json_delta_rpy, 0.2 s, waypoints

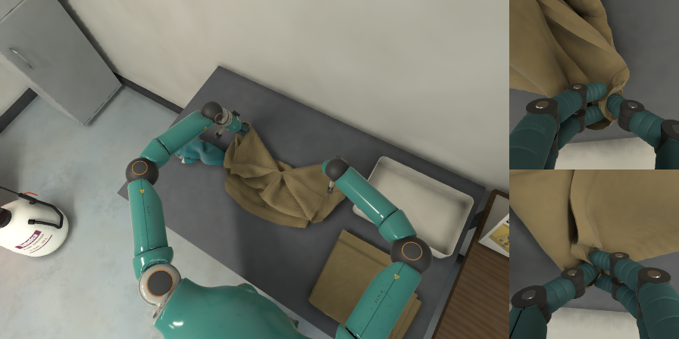R 670 -72 50, 42 7 -91, -16 99 0, 0, tips 0 -5 144, 12 4 147, -12 6 146. L 705 305 59, 36 -21 -91, 50 87 0, 0, tips 0 19 143, 12 3 145, -12 3 143. Base. Camera 171 -95 1170, 32 24 -92, 40 -91 -10

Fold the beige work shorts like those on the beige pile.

{"right": {"position": {"x": 0.1, "y": -0.1, "z": 0.2}, "grip": 0.18, "thumb": {"thumb_x": 0.0, "thumb_y": -22.0, "thumb_z": 0.5}, "index": {"index_x": 0.0, "index_y": 23.0, "index_z": 0.0}, "middle": {"middle_x": 0.0, "middle_y": 22.0, "middle_z": 0.5}}, "left": {"position": {"x": -0.1, "y": 0.0, "z": -0.9}, "grip": 0.20, "thumb": {"thumb_x": 0.0, "thumb_y": 12.4, "thumb_z": 1.5}, "index": {"index_x": 0.0, "index_y": -28.2, "index_z": 2.0}, "middle": {"middle_x": 0.0, "middle_y": -29.2, "middle_z": 3.6}}}
